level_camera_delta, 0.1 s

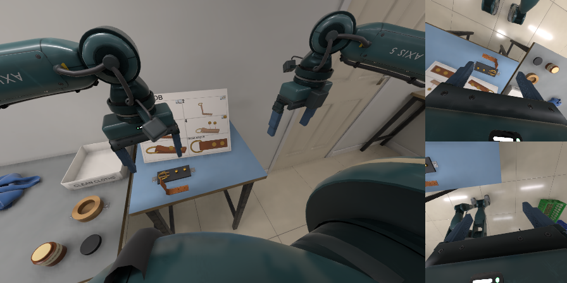R 215 238 325, 0 100 0, 92 0 39, 110. L -131 252 216, 1 100 -1, -90 0 -45, 94. Base. Camera 525, 0 68 74, 100 0 0

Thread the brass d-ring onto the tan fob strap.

R500500500 L493514512496480498464 B500500500
